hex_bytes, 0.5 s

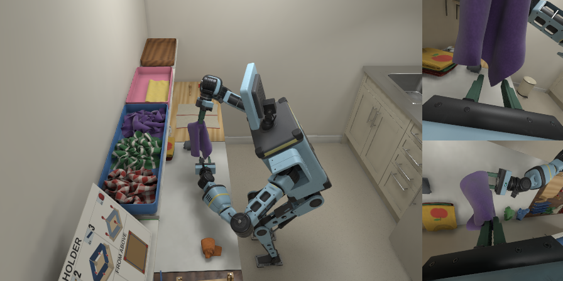R -43 957 1375, -23 90 -38, 44 -25 -86, 6. L -17 1202 1344, -5 13 99, 100 -1 5, 39. Base. Camera 1348, 1 62 78, 100 -2 0

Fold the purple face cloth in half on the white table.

800800800800800800F2382B7DC9177F87E9806AF3800800800
